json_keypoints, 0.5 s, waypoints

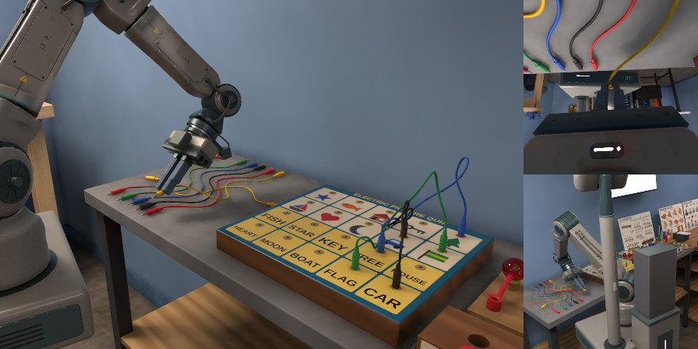R 367 75 885, -70 -22 -68, 31 -95 -1, 9. Base. Camera 96 -759 1222, 48 81 -34, 86 -52 0
{"arm": {"points": [450.9, 101.3, 967.0, 362.3, 89.3, 885.6, 371.4, 61.2, 885.2]}, "base": [0.0, 0.0, 0.000]}

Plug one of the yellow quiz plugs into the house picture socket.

{"arm": {"points": [468.2, 108.0, 1073.9, 412.0, 89.3, 969.1, 421.6, 71.8, 968.9]}}
